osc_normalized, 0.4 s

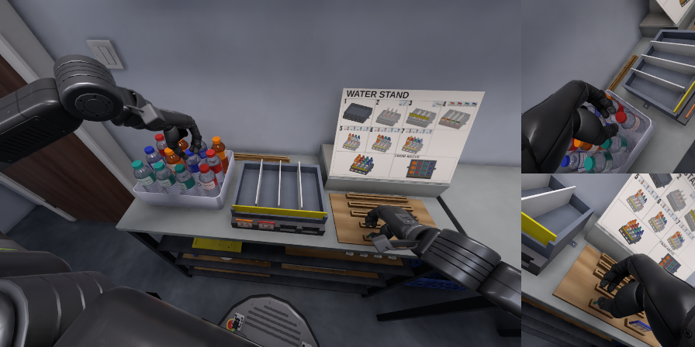R 409 -200 94, 14 3 -99, 97 22 14, 15, tips 15 32 125, 24 62 126, 6 62 126, -10 41 66, -21 39 60. L 370 323 282, 0 0 -100, -98 20 0, 15, tips 15 -32 125, 24 -62 125, 7 -62 126, -10 -40 66, -21 -39 59. Base. Head 19 45. Camera 93 27 586, 63 23 -74, 32 -95 -2

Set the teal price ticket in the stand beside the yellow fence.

[0.075, -0.258, -0.060, -0.002, 0.009, -0.001, 0.68, 0.000, 0.000, 0.000, 0.000, 0.000, 0.000, 0.000, 0.000, 0.000, 0.000, 0.000, 0.000, 0.000, 0.000, 0.000, -0.002, -0.002, 0.001, 0.000, 0.000, 0.000, 0.70, 0.000, 0.000, 0.000, 0.000, 0.000, 0.000, 0.000, 0.000, 0.000, 0.000, 0.000, 0.000, 0.000, 0.000, 0.000, 0.000, 0.000, 0.000, 0.000, 0.000]
